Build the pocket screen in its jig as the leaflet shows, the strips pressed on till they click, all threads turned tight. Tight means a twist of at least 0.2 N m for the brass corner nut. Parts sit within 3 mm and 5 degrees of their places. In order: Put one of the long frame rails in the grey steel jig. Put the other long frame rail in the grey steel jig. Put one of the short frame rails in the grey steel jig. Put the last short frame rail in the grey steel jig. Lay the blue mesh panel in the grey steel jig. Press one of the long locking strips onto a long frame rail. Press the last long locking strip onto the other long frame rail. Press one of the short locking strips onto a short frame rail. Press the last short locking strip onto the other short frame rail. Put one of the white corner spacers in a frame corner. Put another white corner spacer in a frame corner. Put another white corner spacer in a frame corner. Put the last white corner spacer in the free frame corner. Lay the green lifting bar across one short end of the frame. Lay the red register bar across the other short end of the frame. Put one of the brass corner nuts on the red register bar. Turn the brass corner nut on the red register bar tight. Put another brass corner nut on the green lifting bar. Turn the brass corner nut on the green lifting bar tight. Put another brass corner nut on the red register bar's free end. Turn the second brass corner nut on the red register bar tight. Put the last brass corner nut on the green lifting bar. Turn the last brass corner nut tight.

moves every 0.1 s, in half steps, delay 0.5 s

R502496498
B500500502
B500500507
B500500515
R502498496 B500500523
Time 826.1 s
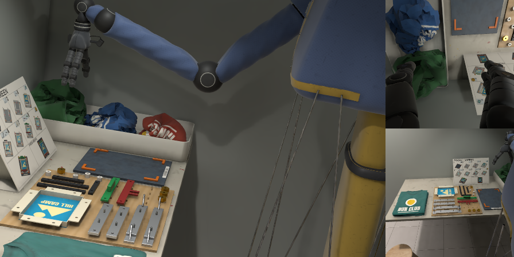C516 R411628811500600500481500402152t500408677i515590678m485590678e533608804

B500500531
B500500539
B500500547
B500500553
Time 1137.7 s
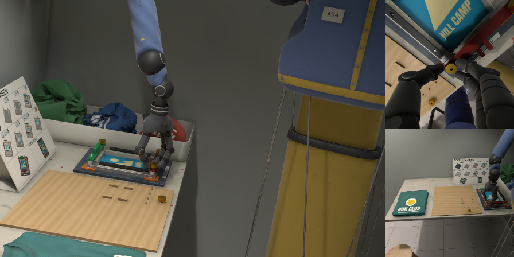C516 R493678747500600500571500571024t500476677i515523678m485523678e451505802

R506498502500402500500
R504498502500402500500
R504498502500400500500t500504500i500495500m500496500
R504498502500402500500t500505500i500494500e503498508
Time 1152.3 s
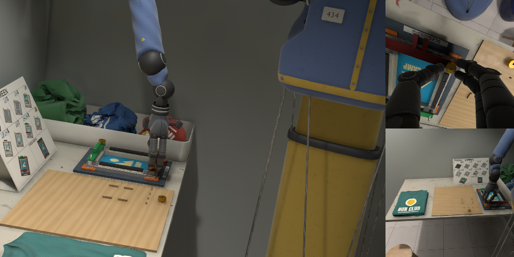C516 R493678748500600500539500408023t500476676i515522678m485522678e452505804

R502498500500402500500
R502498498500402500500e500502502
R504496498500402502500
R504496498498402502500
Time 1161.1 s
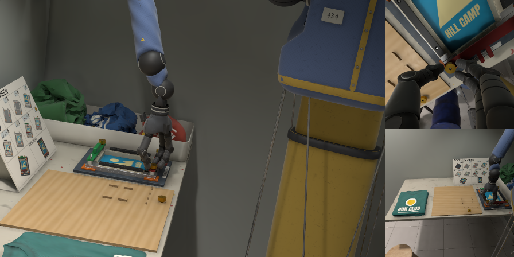C516 R493678747500600500557500582024t500476676i515523678m485523678e451505802

R504498504500402500500
R504498502500402500500t500504500i500495500m500496500
R504496502500402500500t500505500i500494500m500495500
R504496502500400500500m500495500
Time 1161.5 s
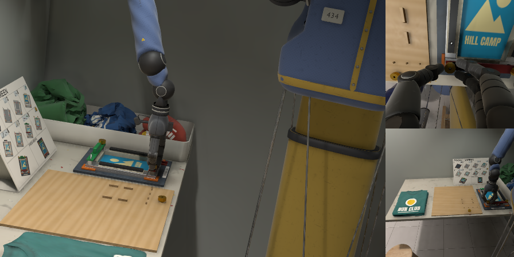C516 R493678747500600500490500599024t500476676i515523678m485523678e451505802

R504498502498422500500t500499500i500494500m500495500
R502498502498460500500i500499500m500495500
Rt500505498i500496498m500497499
Rt500517494i500489495m500491496
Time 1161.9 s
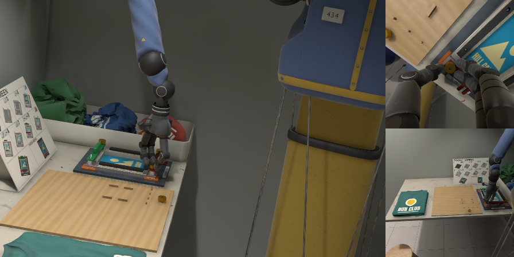C516 R494678747500600500427500569020t500478677i515520678m485520678e451505802

R504498500t500525489i500482492m500485493
R504496500500522502500t500523490i500483493
R502496500500562502500i500483493e503502508
R500496500500590500500
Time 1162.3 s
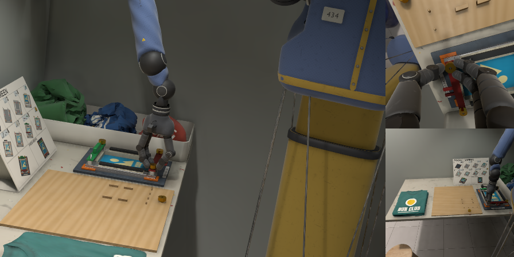C516 R494678747500600500408500539017t500477677i515518679m485516678e451505802

R500496500500600500500t500523489i500481492m500484493
R500496500500602500500t500525489i500480492m500483493
R498496500500602500500
R498496500500600500500
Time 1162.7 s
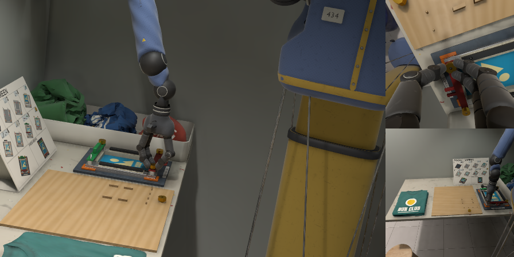C516 R494678747500600500417500556012t500481676i515517678m485515677e451505802

R498496502500600500500
R498496502500602500500
R498496502500602500500
R500496502500602500500e503502508
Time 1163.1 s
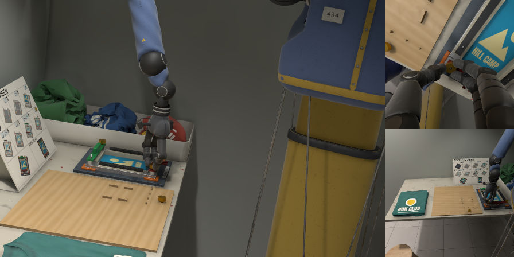C516 R494678747500600500475500597012t500481676i515516678m485515677e451506802

R500496502500600500500
R500496502500600502500
R500496504500602502500
R502496504500602500500
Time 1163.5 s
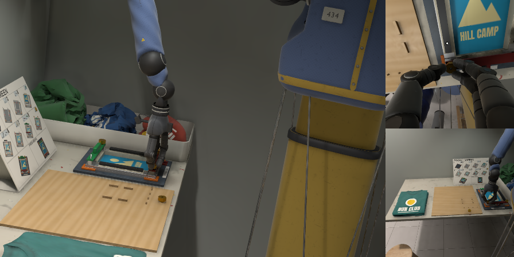C516 R493678747500600500546500589012t500481676i515516678m485515677e451505802

R502496504500600500500
R502496504500600500500
R502496504500602500500
R502496504500602500500e503502508
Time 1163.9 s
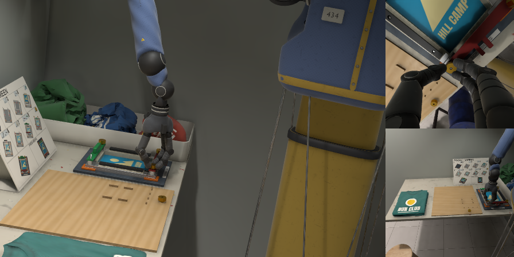C516 R493678747500600500593500536012t500482676i515517678m485515678e452505803

R504496502500602500500
R504496502500600500500
R504496502500600500500
R504496502500602500500
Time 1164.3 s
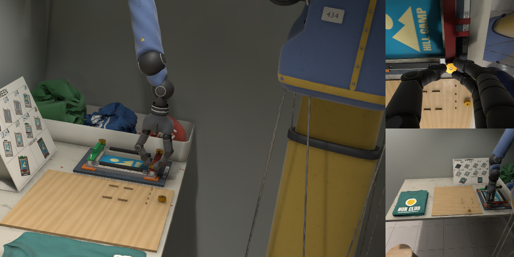C516 R493678748500600500594500465012t500482676i515517678m485515678e452505803

R506496502500602500500
R504496500500602500500
R504496500500600500500
R504496500500602500500t500523489m500481492e503504508
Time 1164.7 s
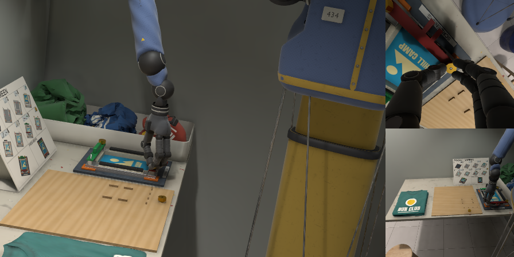C516 R493678748500600500546500411012t500482676i515516678m485516678e452505804

R504496500500602500500
R502496500500602500500
R502496500500602500500
R502498500500492500500i500483492m500479491
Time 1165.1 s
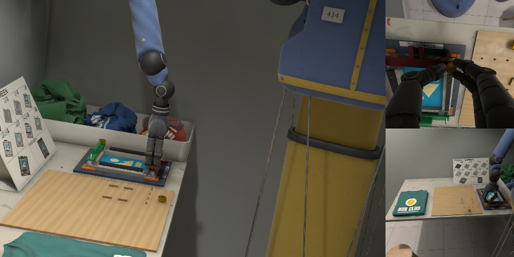C516 R494678748500600500476500403012t500482676i515515678m485516678e452505803

hold
Ri500485493m500477490
hold
Ri500482492m500480491
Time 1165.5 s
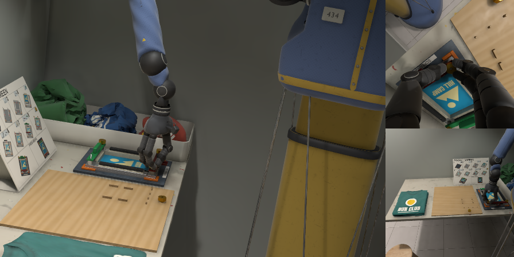C516 R494678748500600500418500443012t500481676i515514678m485518678e452506804

Rt500520491i500485494m500483493
Rt500509497i500494498m500493498
R502496502t500499500i500501500m500501500
Rt500498500i500502500m500502500
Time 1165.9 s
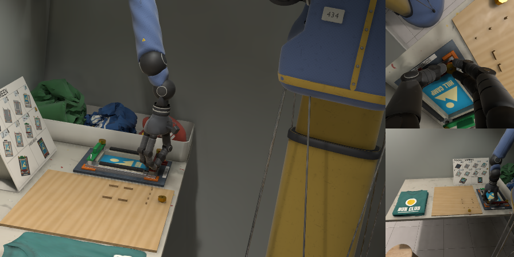C516 R494678748500600500432500427012t500481676i515515678m485517678e452506804

R502496500t500497500i500503500m500503500
R502482500500498500500t500497500i500503500m500503500
R504466498500494500500t500494500i500507500m500505500
R507462488500478500500t500496500
R510470475500460502500t500499500i500504500m500502500
R511480459500438502500t500496500i500505500m500505500
R515486449500422500500i500504500
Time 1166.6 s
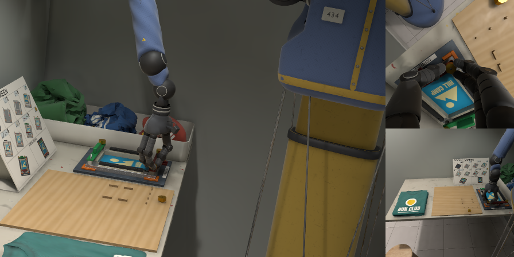C516 R494678748500600500432500427018t500478676i515518678m485520678e452505804

R514490441500412500500
R516494439502410502500
R518496441502408502500
R518498441500406500500
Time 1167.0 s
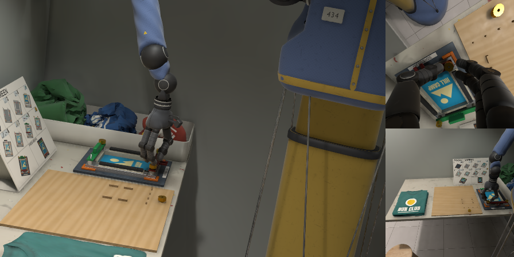C516 R495671744500600499448499414027t500474676i515524678m485524678e453503805

R516498439500406500500
R516500441500406500500
R518502441500406502500
R518504441500406502500
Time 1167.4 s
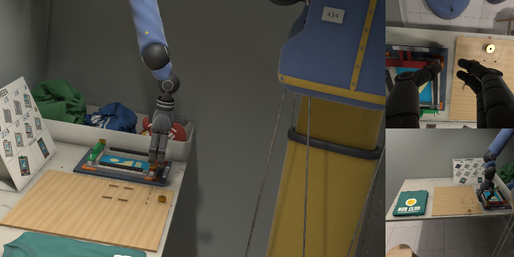C516 R498670732500600500509500400035t500471676i515528678m485528678e449511797

R516508441500410502500e486538447
R514512443500414500500e490536445
R515520447500420500500e490534443
R515528457500432502500
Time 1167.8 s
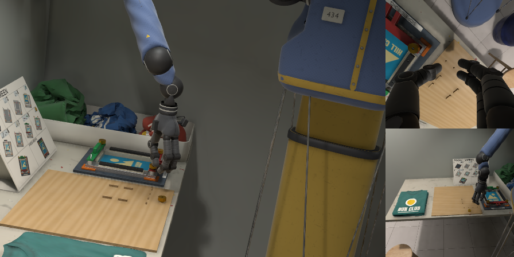C516 R501670720500600500570500428035t500470676i515528678m485528678e446520788

R508534473500456502500
R507534488500476500500
R504524498
hold
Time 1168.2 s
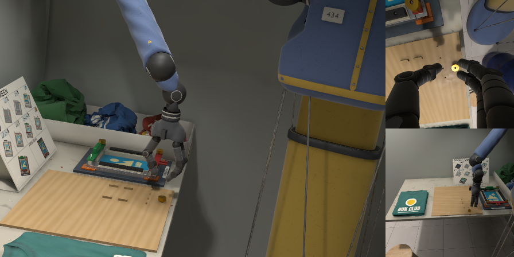C516 R503673707500600500599500484035t500470676i515528678m485528678e444528776

hold
hold
R504514498
R504530498
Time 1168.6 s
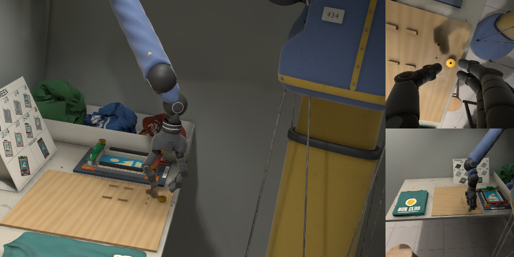C516 R505680702500600500599500512035t500470676i515528678m485528678e443534770

R504536500
R504528502
R504516502
R502504502
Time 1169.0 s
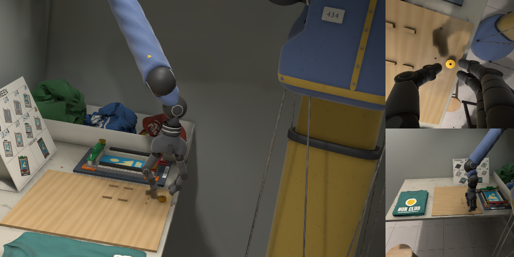C516 R505681703500600500599500512035t500470676i515528678m485528678e443534770

hold
Rt500504500i500495500m500495500
Rt500505500i500494500
Rm500494500
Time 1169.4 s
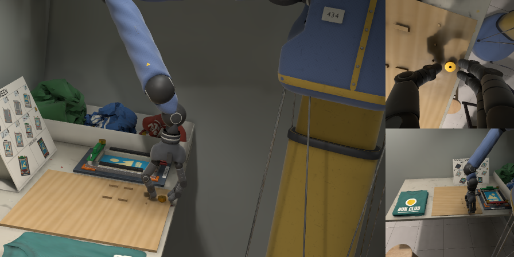C516 R505688702500600500599500512035t500470676i515528678m485528678e444538767

Rt500505500i500494500m500494500
Rt500504500i500494500m500494500
Rt500504500i500494500m500494500
Rt500501500i500494500m500494500
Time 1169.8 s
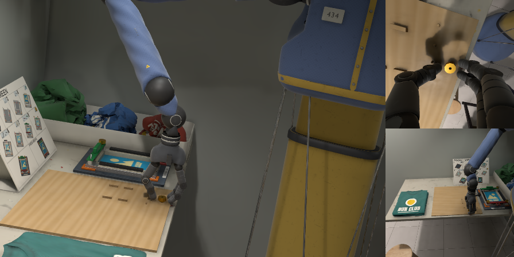C516 R505689702500600500599500512031t500472676i515526678m485526678e444538767

Rt500499500i500499499m500494500
Rt500503499i500497499m500498499
Rt500508498i500495498m500496498
Rt500511497i500494498
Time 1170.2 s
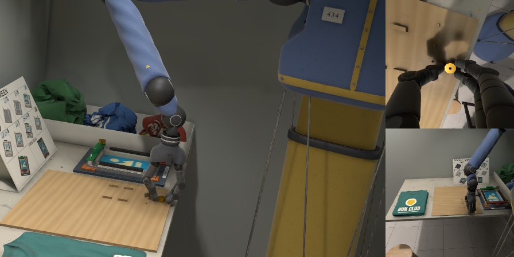C516 R505689702500600500599500512019t500477677i515519679m485519678e444538768

Rt500509497m500495498
Rt500508497i500493498m500494498
hold
hold
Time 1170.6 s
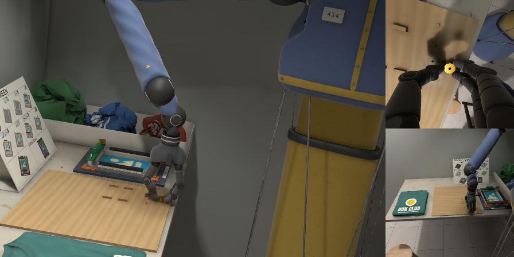C516 R505689702500600500599500512017t500477677i515517678m485516679e444538768

R502474502500498498500
R498450504500496498500
R485428513502482496500
R470418526502464496500t500508497m500493497
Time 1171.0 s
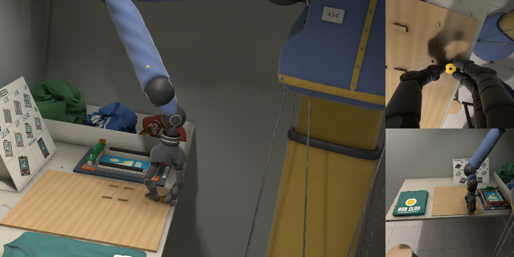C516 R505689702500600500599500512014t500480676i515517678m485516678e444538767

R449426543502444498500t500509497i500492497m500492497
R436440556502430498500t500511496i500491496m500491496
R428460559502422500500
R428472559500422500500i500491497
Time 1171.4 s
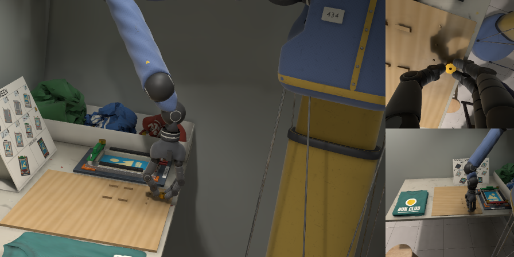C516 R504682703501600500599499514014t500480676i515516678m485516678e444532772

R430482559500422500500
R430486559500422500500
R430492559500422502500
R428494559500422502500e524464555
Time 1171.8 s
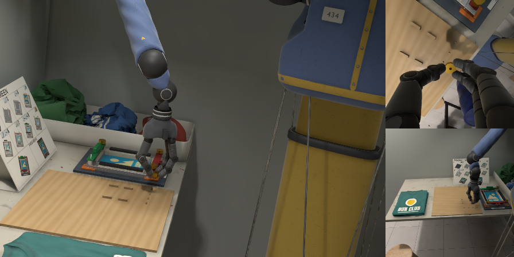C516 R493668712503600502584497554013t500480676i515516678m485516678e446517789

R430496561500422500500e523468547
R428496559500422500500
R430496563500422502500
R430496559500420502500
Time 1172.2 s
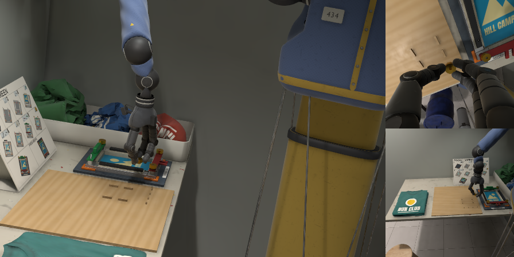C516 R478665724502600503542496591013t500480676i515516678m485516678e451507801

R430498561500420502500
R430502559500422500500e516478523
R437508552500432500500
R451516543500444500500
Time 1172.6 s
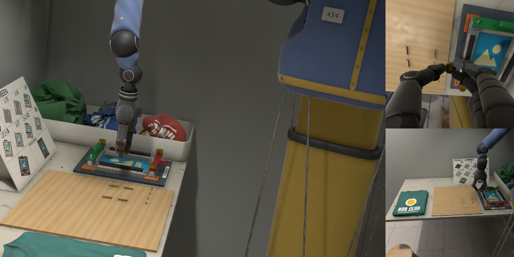C516 R462665736500600504488496599013t500480676i515516678m485516678e455499809

R472524528500464502500
R487528511500484502500
R500518502
hold
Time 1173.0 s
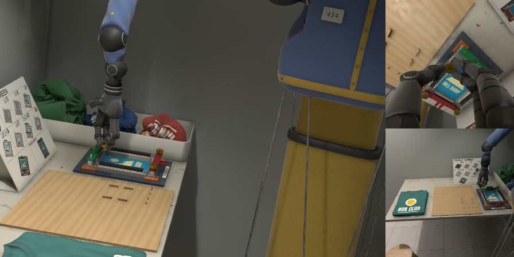C516 R447666749498600503437496577013t500480676i515516678m485516678e458494814

R504498500
Rt500508497i500494498m500494498
hold
R500498498
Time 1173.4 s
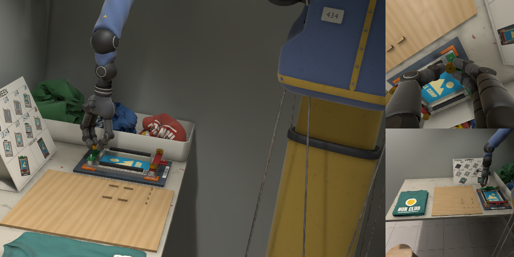C516 R441672753497600502421496562013t500480676i515516678m485516678e457495812

R496502494m500494498
R495502492
R496502494
R494502494
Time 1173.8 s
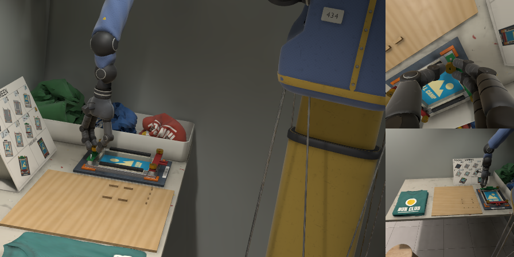C516 R441672753497600502422496562014t500480676i515516678m485516678e457495812

R496504494
R498506498
R502508500
R504508502
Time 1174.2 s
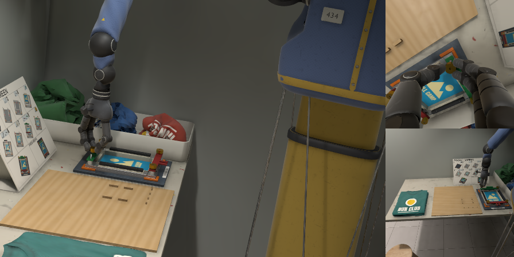C516 R440673752497600502422496562014t500480676i515516678m485516678e456497811

R504508500
R502508500
R502508500
R502508502
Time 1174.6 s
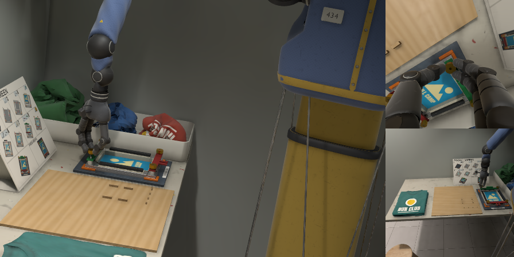C516 R439675751497600503422496562014t500480676i515516678m485516678e455498810

hold
R502496500t500509497i500493498m500492498
Rt500510496m500492497
hold
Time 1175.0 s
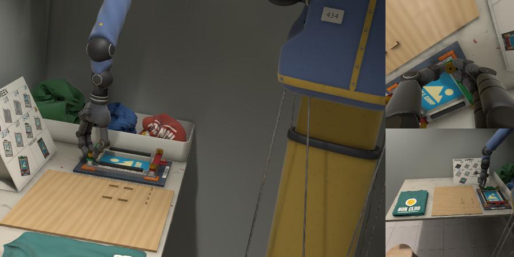C516 R439677751497600503422496562014t500480676i515516678m485516678e455499808

Ri500492497
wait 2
R500496500496540498500m500491496
R500496500494580496500t500511496
R500498500494600496500
R500496500496602498500m500491497
R500496500498602498500e502512506
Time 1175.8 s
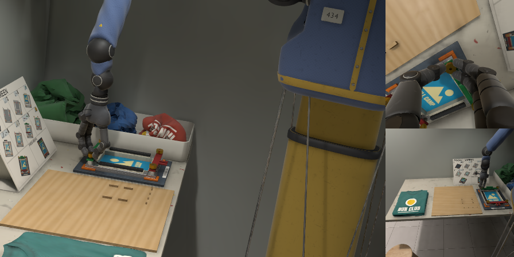C516 R439678751497600503422496562013t500480676i515516678m485516678e454500808

R500498500500602500500
R500496500500600500500
R500498502500600500500
R500498502500602500500
